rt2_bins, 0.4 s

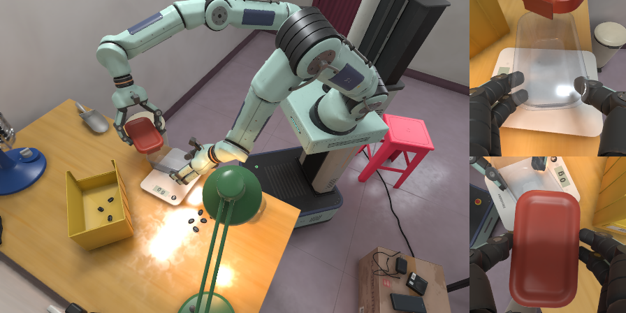R 750 45 871, -13 41 -90, 94 34 3, 92, tips 0 -60 177, 15 54 178, -15 54 178. L 632 174 805, 58 -39 -71, -57 -82 -1, 70, tips 0 50 176, 15 -44 178, -15 -41 178. Camera 646 763 1590, -21 -59 -78, -96 26 7

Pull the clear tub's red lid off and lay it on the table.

0 149 126 93 128 132 77 126 128 128 128 128 128 128 128 128 128 120 141 128 127 129 137 162 128 128 128 128 128 128 128 128 128
